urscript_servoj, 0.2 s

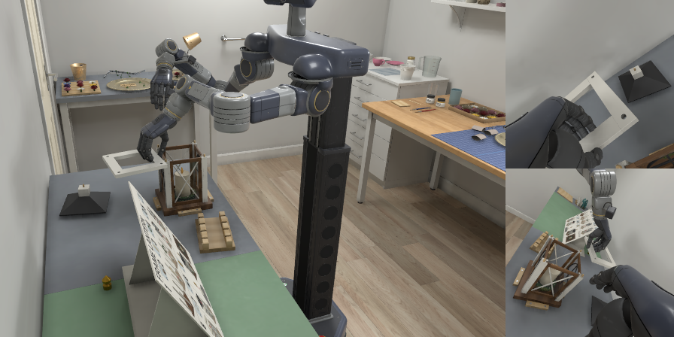R joints 71 59 -48 97 102 -102 -48, 412 -283 1138, 8 20 -98, 33 92 22, 96, tips 15 -10 124, 21 104 125, 4 104 125, -12 104 122, -27 101 104. L joints 20 93 -92 99 54 -84 87, 514 24 1077, 2 -1 -100, -100 -9 -2, 22, tips 16 -30 123, 21 -67 125, 4 -67 125, -12 -65 122, -28 -66 109. Torso joints 663. Base. Camera 700 1359 1647, -33 -85 -42, -94 35 2
servoj([1.2455, 1.0314, -0.8321, 1.6945, 1.7805, -1.7799, -0.8375]) # right
rq_move(0) # right
set_thumb([0.015, -0.010, 0.124]) # right
set_index([0.021, 0.104, 0.125]) # right
set_middle([0.004, 0.104, 0.125]) # right
set_ring([-0.012, 0.104, 0.122]) # right
set_little([-0.027, 0.101, 0.104]) # right
servoj([0.3432, 1.6151, -1.6121, 1.7292, 0.9378, -1.4634, 1.5269]) # left
rq_move(197) # left
set_thumb([0.016, -0.030, 0.123]) # left
set_index([0.021, -0.067, 0.125]) # left
set_middle([0.004, -0.067, 0.125]) # left
set_ring([-0.012, -0.065, 0.122]) # left
set_little([-0.028, -0.066, 0.109]) # left
set_torso([0.663])
set_base([0.000, 0.000, 0.0000])

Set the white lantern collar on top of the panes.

servoj([1.2447, 1.0335, -0.8308, 1.6944, 1.7818, -1.7801, -0.8356]) # right
rq_move(1) # right
set_thumb([0.015, -0.009, 0.124]) # right
set_index([0.021, 0.103, 0.125]) # right
set_ring([-0.012, 0.105, 0.122]) # right
set_little([-0.028, 0.103, 0.103]) # right
servoj([0.2883, 1.6459, -1.5769, 1.8474, 0.9714, -1.5562, 1.6082]) # left
rq_move(236) # left
set_thumb([0.015, -0.058, 0.111]) # left
set_index([0.021, -0.050, 0.120]) # left
set_middle([0.004, -0.059, 0.122]) # left
set_ring([-0.012, -0.060, 0.120]) # left
